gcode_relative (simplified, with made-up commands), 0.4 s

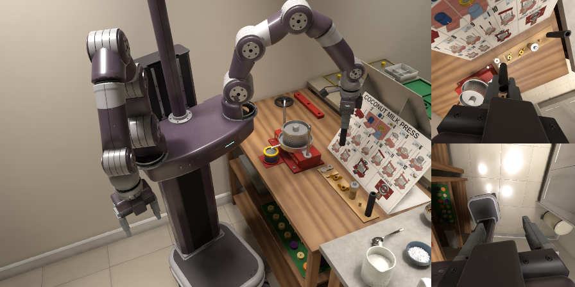R 282 -319 1098, 1 0 -100, -1 -100 0, 78. L 294 498 1034, 1 1 -100, 56 -83 0, 20. Base. Camera 932 -422 1831, -68 38 -63, 56 82 -11

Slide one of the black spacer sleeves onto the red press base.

T1 G91 G1 X-0.3 Y0.1 Z0.1
T2 G91 G1 X-102.2 Y17.8 Z27.6 A0.1 B0.2 C13.4 S0.0
